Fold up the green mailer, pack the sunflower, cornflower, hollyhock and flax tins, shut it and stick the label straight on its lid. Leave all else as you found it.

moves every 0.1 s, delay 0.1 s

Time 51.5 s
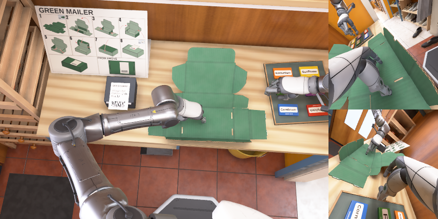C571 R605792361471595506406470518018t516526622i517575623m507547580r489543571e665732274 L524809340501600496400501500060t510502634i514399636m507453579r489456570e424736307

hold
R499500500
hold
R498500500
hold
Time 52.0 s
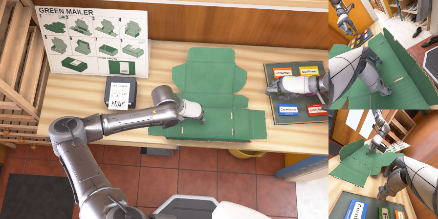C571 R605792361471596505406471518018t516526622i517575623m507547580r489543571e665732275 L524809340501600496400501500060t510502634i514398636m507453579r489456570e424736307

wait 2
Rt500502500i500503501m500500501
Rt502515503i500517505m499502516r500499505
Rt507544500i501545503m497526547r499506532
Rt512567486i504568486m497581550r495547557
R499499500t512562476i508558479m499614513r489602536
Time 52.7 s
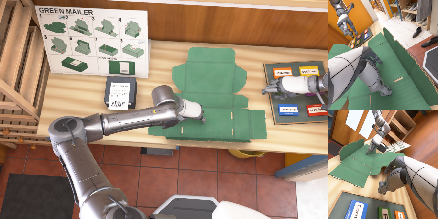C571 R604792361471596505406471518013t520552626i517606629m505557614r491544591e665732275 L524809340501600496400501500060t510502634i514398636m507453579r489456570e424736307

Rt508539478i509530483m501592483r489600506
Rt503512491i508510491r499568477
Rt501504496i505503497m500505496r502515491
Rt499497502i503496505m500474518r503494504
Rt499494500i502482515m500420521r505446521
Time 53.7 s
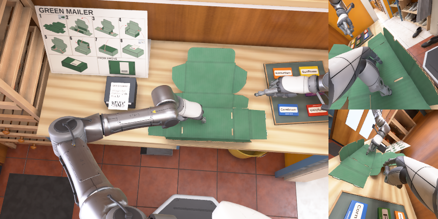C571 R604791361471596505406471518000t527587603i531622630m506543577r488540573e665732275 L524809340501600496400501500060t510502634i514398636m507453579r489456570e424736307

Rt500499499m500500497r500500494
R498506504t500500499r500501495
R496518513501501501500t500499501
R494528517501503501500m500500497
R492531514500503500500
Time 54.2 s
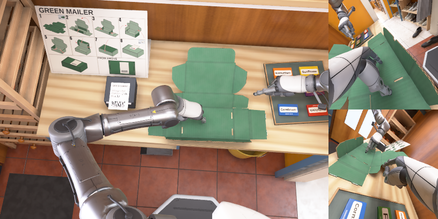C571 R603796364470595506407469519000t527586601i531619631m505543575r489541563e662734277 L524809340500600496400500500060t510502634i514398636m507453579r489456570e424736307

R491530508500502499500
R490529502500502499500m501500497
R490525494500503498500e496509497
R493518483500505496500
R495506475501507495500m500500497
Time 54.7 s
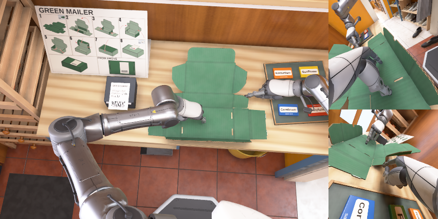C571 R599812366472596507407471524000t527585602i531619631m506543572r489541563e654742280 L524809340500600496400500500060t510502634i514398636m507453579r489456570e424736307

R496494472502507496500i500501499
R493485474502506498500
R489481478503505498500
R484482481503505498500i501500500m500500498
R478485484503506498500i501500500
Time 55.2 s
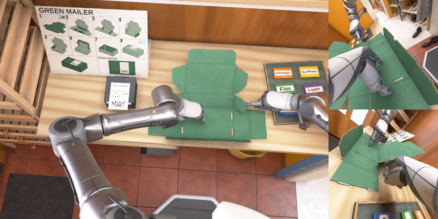C571 R595806353480597513409477534000t527585602i530619631m506544571r489541563e666738267 L524809340500600496400500500060t510502634i514398636m507453579r489456570e424736307

R474489488503506499500
R471494491503506499500
R469499496503507498500
R469505502503507498500
R473511507504507498500
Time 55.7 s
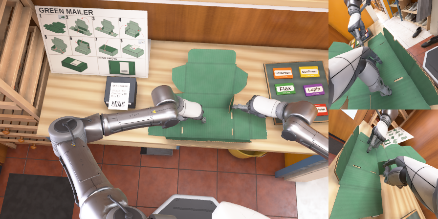C571 R580803349485597520413478544000t527585602i531618631m505544570r489541563e665744262 L524809340500600496400500500060t510502634i514398636m507453579r489456570e424736307

R477517511504507499500i501502499
R484517511503506499500
R493510506
hold
hold
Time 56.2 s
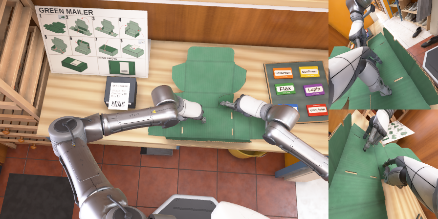C571 R572808353489596525417477551000t527585602i532619630m505544570r489541563e653758261 L524809340500600496400500500060t510501634i514398636m507453579r489456570e424736307

Ri499500500
hold
hold
R501501501i499499501
hold
hold
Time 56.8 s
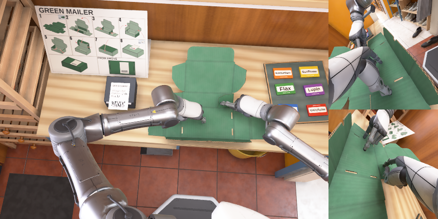C571 R572809353489596525417477551000t527585602i532620630m505544570r489541563e653758260 L524809340500600496400500500060t510501634i514398636m507453579r489456570e424736307

Ri499498500
Ri499499500
R504495496i499499500
R513485487499497499500
R520483475499493499500i500499501
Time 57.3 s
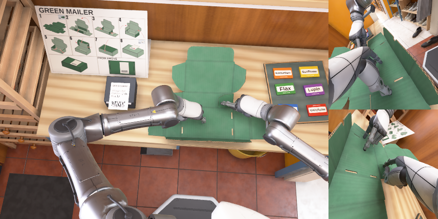C571 R573808353489596525417477551000t527585602i531619631m505544570r489541563e654757260 L524809340500600496400500500060t510501634i514398636m507453579r489456570e424736307

R523491465498489500500
R526499462498487501500i501500500
R533502468500487500500
R540502475501487499500e530452493
R545502481502488499500
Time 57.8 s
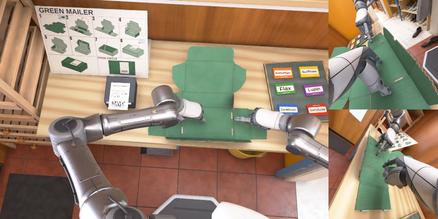C571 R586804336486596523409478534000t527585602i531618631m505544570r489541563e671739253 L524809340500600496400500500060t510501634i514398636m507453579r489456570e424736307

R542502482503489499500
R533503476503490498500
R520504468503491498500
R508505463504492498500
R494505468503494498500
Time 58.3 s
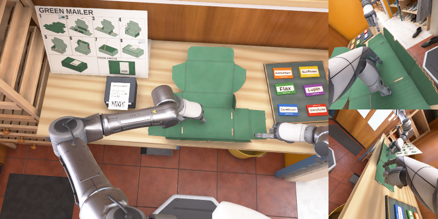C571 R605805323484595526403480515000t527585602i531618631m505544570r489541563e681720246 L524809340501600496400501500060t510502634i514398636m507453579r489456570e424736307

R478506481502496499500
R473505499500499500500
R482502517496500500500
R492497529494500499500
R492492531492500498500
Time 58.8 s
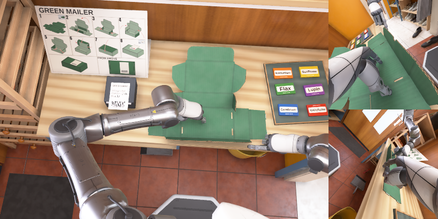C571 R597808317484595527402481509000t527585602i531618631m505544570r489541563e680725245 L524809340500600496400500500060t510502634i514398636m507453579r489456570e424736307

R487489528490501498500
R480488524489501498500
R474491518490501498500e484504535
R470494512490501498500i499502499
R469498504490500498500
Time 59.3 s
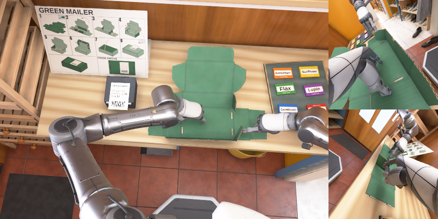C571 R589803330487599510402486512000t527585602i532617632m505544570r489541563e674727263 L524809340501600496400501500060t510502634i514399636m507453579r489456570e424736307

R470502495490500498500i499503499
R473505487490500498500
R477508481490500498500
R484508482492500499500
R493504490
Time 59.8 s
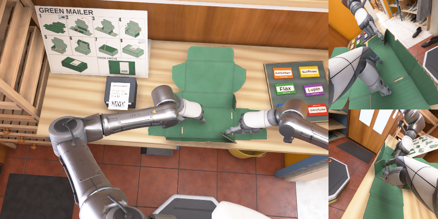C571 R574805326491599491401492514000t527585602i530619631m505544570r489541563e666732274 L524809340500600496400500500060t510502634i514398636m507453579r489456570e424736307

R498501497499500500500i501501500
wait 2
Ri501500500
hold
Ri501500500
R500500499
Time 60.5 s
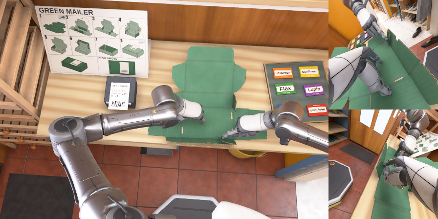C571 R572806324491599487401493515000t527585602i531620631m505544570r489541563e665733274 L524809340500600496400500500060t510502634i514398636m507453579r489456570e424736307

Ri501500500
hold
hold
R508491510504500500500i501499500
R516481521509500500500
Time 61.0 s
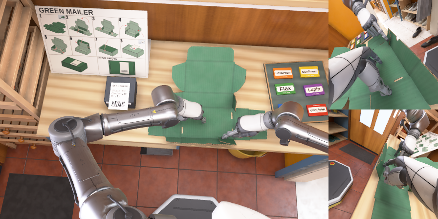C571 R572806324491599488401493515000t527585602i531620631m505544570r489541563e665733274 L524809340500600496400500500060t510502634i514398636m507453579r489456570e424736307

R517470526510500503500i500498500
R513466525509500505500
R507476516
R502492506
R500500501500500501500
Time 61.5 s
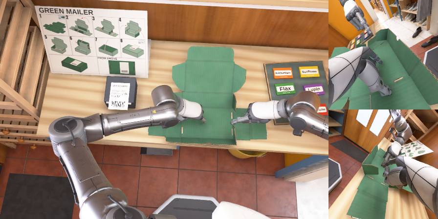C571 R579792335487599502402486513000t527585602i532618631m505544570r489541563e670725273 L524809340500600496400500500060t510502634i514398636m507453579r489456570e424736307

hold
R500500500500500500500
hold
hold
hold
Rt499495507i498500501
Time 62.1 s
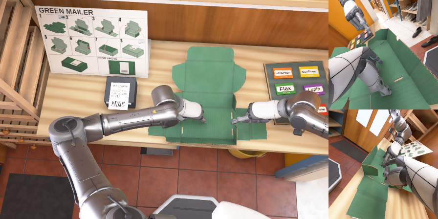C571 R579793335486599502402486513000t527585602i532618631m505544570r489541563e670725272 L524809340500600496400500500060t510502634i514398636m507453579r489456570e424736307

Rt494476522i493498502m501500502r500500502
Rt486436534i490496503m501502505r500501504
Rt485422527i491494503m501501506r500501505
Rt488432511i492495502m501503508r500501505
Rt494459497i495497500r500502505
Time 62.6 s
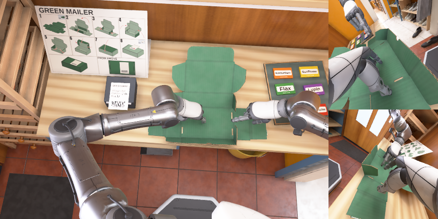C571 R579793335486599502402486513044t513519638i521614634m507545575r489541567e670725273 L524809340500600496400500500060t510502634i514398636m507453579r489456570e424736307

Rt497480496m500502504
hold
Ri499503499 L500500500500500500500
hold
hold
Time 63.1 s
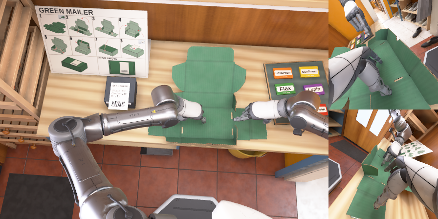C571 R579793336486599502402486514072t509490633i517609635m507547580r489543572e670725272 L524809341501600496400501500060t510501634i516397636m507453579r489456570e423736307

hold
hold
R476493501501500494500t501504501i500498501
R455489504501500489500t501507501i500495501 Lt500501500i501499500r500500501
R453494504501500489500 Lt499502500i500497500m500500501
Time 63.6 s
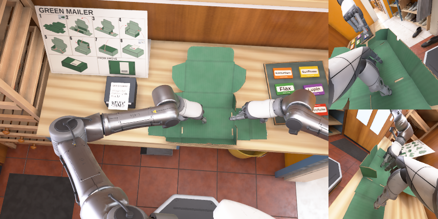C571 R573791336491600502401491513071t509492633i516611635m507547580r489543572e668726275 L524809340500600496400500500061t510502634i516396636m507453579r489456570e424736307

R465504503502501492500t501504500i500495500 Lt499503500r500500501
R482518500t500507501i500491502m500500499r500500499 Li500497500r500500501
R494529498501500499500t500499500i500499500m500500499r501500500 Lt499503500
R500532498t500499500i500501500m500500499
R501529499i500503499m500500501 Lt500501500
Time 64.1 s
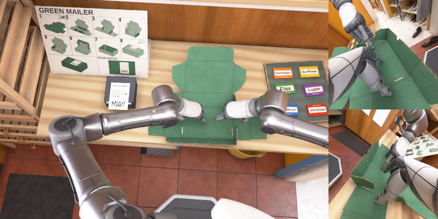C571 R561799338502600503401501514060t510499634i516603636m507547580r490543571e657734285 L524809341500600496400500500066t509505634i516392636m507453580r489456571e424736307

R500524499m500500501r499500500 Lt500492501i500506501m500500499r500500499
R499518499r499500500 Lt500483502i500516503m500500497r500500497
R500515499 Lt501473501i501525503m500500496
R500514499 Lt500480501i501518502r500500497
R501512499 L499504498499500501500t499492500i501506500m500500497r500500497
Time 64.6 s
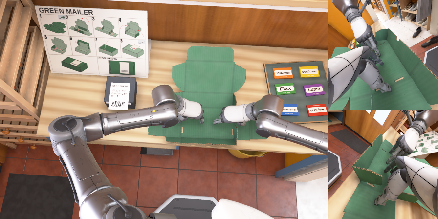C571 R561809338500600504401500514062t510497634i516604635m507547580r489543571e654739283 L524808341500600496400500500042t512489636i516408639m507453577r489456569e424736307

Ri500499500 L498506498499501502500t497506499i500496499m500500497r500500497
Rt500505501i500494501m500500499r500500499 L497502498499501502500t497511499i500492499m500500497r500500497
Rt500510501i500490501m500500496r500500497 L498496498t497512499i500490499m500500497r500499497
Rt500510501 L500481499t498515498i501483497m500500506r500500506
Rt500510501i500492501m500500496r500500497 L498468502500499501500i500488497r500501506
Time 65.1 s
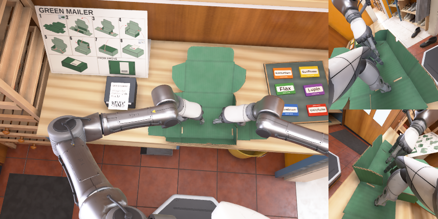C571 R561809338499600504401499514063t510496634i516603635m507547578r489543570e654740283 L524807339499600495400499501052t511495635i516402637m507453572r489456564e423735307

Rt500509501i500493501m500500497r500500497 L484470506501495498500i500493499m500500507r500501506
Rt500507501i500495501m500500497r500500497 L468478511502490496500r500500502
R502512499499500498500t500505501i500496501m500500497r500501497 L455484514503486494500
Rt500504501i500497501 L449487517503483493500
Ri500498501m500500501r500501500 L448489518503482492500
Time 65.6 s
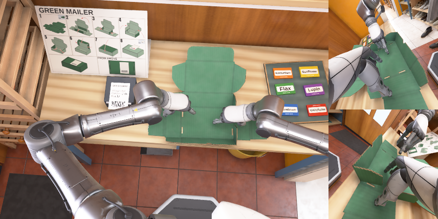C571 R561809338499600504401499513063t510496634i516604635m507547573r489544565e654740283 L509794345506600499401506484065t510504634i516393636m507453580r489457571e411727301

R502512499t500503500m500500503r500500502 L449490518504483492500
Rt500506501i500496501 L448490517504483493500
Rt500511501i500491501m500500499r500501500 L451491516504484494500
Rt500512501i500490501m500500497r500501497 L470494510502490496500
Rt500511501 L489498504501496498500
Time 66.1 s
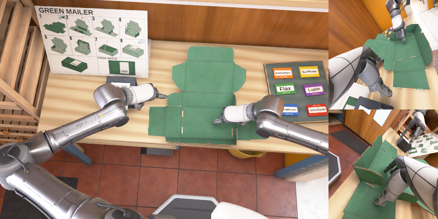C571 R561809338499600504401499513063t510496634i516603636m507547574r489545566e654739283 L484788355518598509412520457065t510505633i516393636m507453580r489457571e393719283

Rt500510501i500492501m500500497r500501497
Rt500508501i500494501m500500497r500501498
Rt500506501i500496501m500501498r500500499
Rt500505501i500497501m500500501r500499501
Rm500500503r500499503 Lt500497501i501498499m500500501
Rm500500503r500499503 Lt504472504i502488496m499501516r500501507
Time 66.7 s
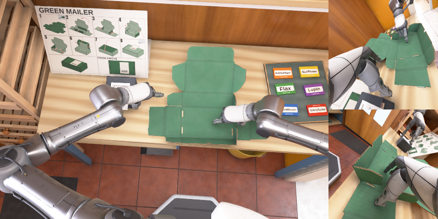C571 R561809338499600504401499513063t510496633i516603636m507548570r489545562e654739283 L483788355519598510413521455065t510505633i516393636m507453580r489457571e392719281

Rm500500503 Lt510437498i507467484m497469549r498491536
Rr500499502 Lt516411479i510455472m497412548r494447558
Lt516420468i510467477m499389516r492399535
Li506483485m501416485r494400501
Li503493493m501465480r498440479
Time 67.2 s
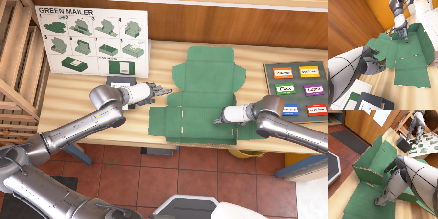C571 R561809338499600504401499513063t510496634i516603636m507547575r489544566e654739283 L483788355519598510413521456039t524420622i526354615m504375636r484408631e392719281

Li501499499m500493494
Lt501499497i502502502m500527516r501507505
Lt499506500i503515512m500586513r503558520
Lt498512499i503519514m501612471r507603492
Lt498514498i501525515m501583440r507596449
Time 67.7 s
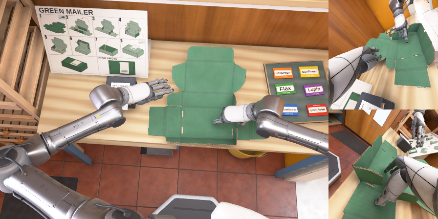C571 R561809338499600504401499513063t510496634i516603636m507547575r489544567e654739283 L483788355519598510413521456019t529400604i530354615m505375634r483365622e392719281

Lt499509499i500517509m501533445r506552438
Lt499505499
Lt500503501i500505502m500500494
Lt499503501r500499494
Rt500508501i500494501r500501499 L501507508m500500497r500499495
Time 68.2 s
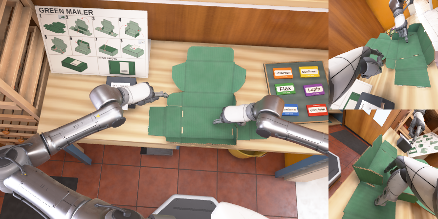C571 R561809338499600504401499513063t510496634i516603636m507547575r489544567e654739283 L483788355519598510413521455000t527413602i531380630m505458576r489461568e392719281

Rt500509501i500493501m500500498r500501498 L500521522t500501500
Rt500509501m500500497r500501497 L500531529
Rt500509501m500500497r500501497 L502534527m501500497
Rt500509501m500500497r500501497 L505534517500499501500t500501500
Rt500508501m500501498 L509535505500498502500
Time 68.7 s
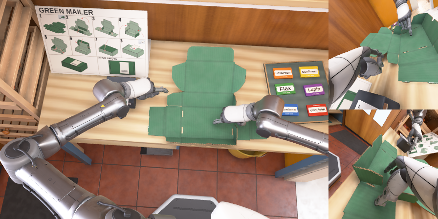C571 R561809338499600504401499513063t510496633i516603636m507547572r489545564e654739283 L483799365519598509413521456000t527414602i531381631m505458575r489460564e399725288

Rt500508501i500494501 L509529492499497503500
Rt500507501i500495500r500500501 L507517479499495504500m500500497
Rt500506501m500500501 L506501473501496503500
Rt500506501i500496501m500499502r500499502 L507488472503499502500i503502501
Ri500497501m500499503r500499502 L513483474504502502500i507503502
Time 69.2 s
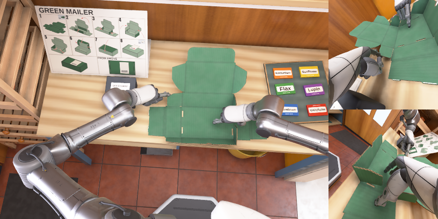C571 R561809338499600504401499513064t510496633i516603635m507548570r489546563e654739283 L486809361515598510416518450000t527414602i525378629m505458573r489460564e402736284

Rt500505501i500498501m500499503r500499503 L522483480504503502500i507503502m500500497
Ri500499500m500500503r500499503 L529486487504503502500i505502501
Rm500500503 L532491493504503501500i503501500
L532499498504503501500
Rr500500501 L531506504505502501500m501500498
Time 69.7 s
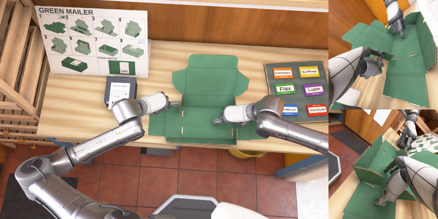C571 R561809338499600504401499513063t510496634i516604635m507547575r489544566e654739283 L497802352514598516414520454000t527415602i532384632m505458571r489460564e403743278

Rm500500501 L528513509505502501500i501497499
Rt500503500i500499500r500500501 L523519513504502500500
Rm500500501r500500501 L515517512504501500500i500497499m500499498
Rm500500501r500500502 L506509506i499498499
Rm500500502
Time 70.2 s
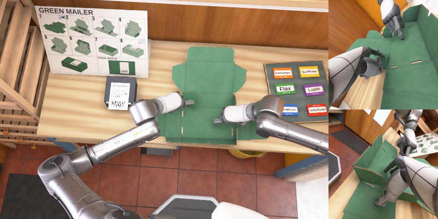C571 R561809338499600504401499513063t510496633i516604635m507547576r489544568e654739283 L511808357513596524412522458000t527415602i533382631m506457571r489460564e415754281

Rt500502501i500499501 L499500500500500500500i498499500
Li498500500
hold
L495494496500501500500
Rt500506501i500496501 L486483488499503501500i499501500
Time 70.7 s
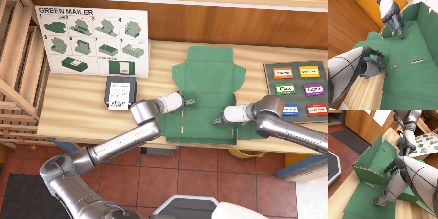C571 R561809338499600504401499513063t510497634i516604636m507547578r489544569e654739283 L511809357513596524412523458000t527415602i531380631m506456570r489460564e415754281

Rt500509501i500493501m500500497r500500497 L479481477499506501500
Rt500510501i500491501 L476490465498510500500
Rt500512501i500490501m500500497r500500497 L472500462498512499500
Rt500512501m500500497r500501497 L467502468499513500500i501500500
Rt500510501i500492501m500500497 L461503476501513501500
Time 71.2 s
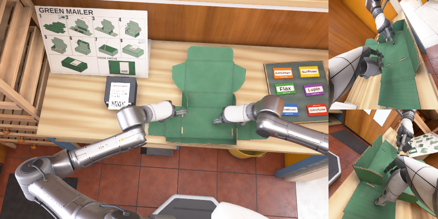C571 R561809338499600504401499513063t510497634i516604636m507547575r489544566e654739283 L500803344516596521407522470000t527415602i530381631m506456570r489460564e400740277

Rt500508501i500494501m500500497r500501497 L455503483502512501500
Rt500506501i500496501m500500497 L456503484503511501500
Rt500505501i500497501m500500499r501500500 L463503478504510502500
Rt500504501i500498501m500500502r500499502 L476503470504509502500
Ri500498500m500500503r500499503 L489504463504508502500
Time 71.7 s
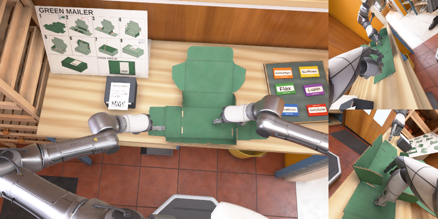C571 R561809338499600504401499513063t510496634i516603636m507547571r489545563e654739283 L478805333518595524403521492000t527415602i531381631m506456570r489460564e388710278

Rt500507501i500495501m500500503 L506506467503506502500
Rt500511501i500491501m500500499r500501500 L524507479502503501500
Rt500512501m500500497r500501497 L527505498500501500500
Rt500511501 L517502518496499501500
Rt500511501m500500497r500501497 L511496528492499502500
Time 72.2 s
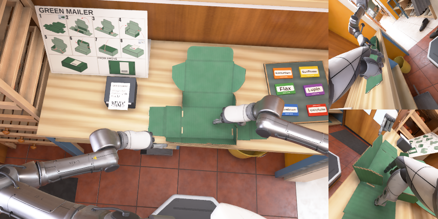C571 R561809338499600504401499513063t510496634i516603636m507547573r489545565e654739283 L482807320519594527402519502000t527415602i531381631m506456570r489460564e386718269

Rt500509501i500493501m500501498r500501498 L512489528491500502500
Rt500508501i500495501r500500499 L516485523490500502500
Rt500506501i500496501m500500501r500499501 L522486518490499503500
Rt500505501i500497500m500500503r500499503 L527489513490499503500i499499500
Rt500504501i500498500m500499504r500499503 L530493507490500502500
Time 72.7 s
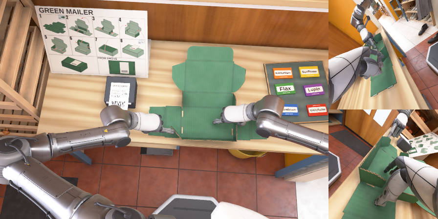C571 R561809338499600504401499513063t510496633i516603636m507548570r489546562e654739283 L490803332514598512401515498000t527415602i532383631m506456570r489460564e394713288

Rt500505501r500499503 L531499500490500502500i499498500
Rt500504501m500500503r500499502 L529504493490500503500
Ri500499500m500500502r500500502 L525508486490500503500i500497499
Rt500503500m500500502r500500502 L521511482490500502500
Rm500500502r500500502 L514511484493500502500i500497499
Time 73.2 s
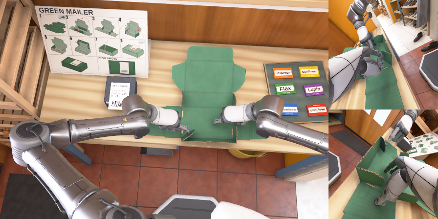C571 R561809338500600504401499513063t510497634i516604635m507547575r489544566e654739283 L505803330509599493400509496000t527415602i530382632m506456570r489460564e405719299

Ri500499501m500500502r500499502 L506506492497500501500i501499499
Rm500500502 L501501497i501499500
Rt500502501r500500501
Rm500500501r500500501 L500500500i502501500
Rm500500501 L496494505502500500500i502499499
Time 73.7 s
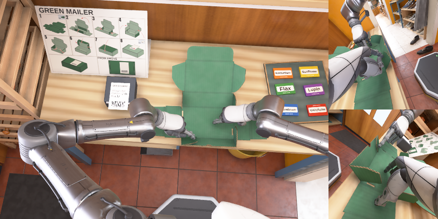C571 R561809338499600504401499513062t510497633i516604636m507547578r489544569e654739283 L508806325508599486400507495000t527415602i530379631m506456570r489460564e407722300

Rt500504500i500498500 L488483514507500500500i502500499
Rt500508501i500494501m500500499r500500499 L485473525510500498500i501502500
Rt500511501i500491501m500500497r500500497 L487468532509500495500i500503501
Rt500509501i500493501 L491474528506500495500i499502501
Rt500507501i500495501m500500497r500500497 L496486515
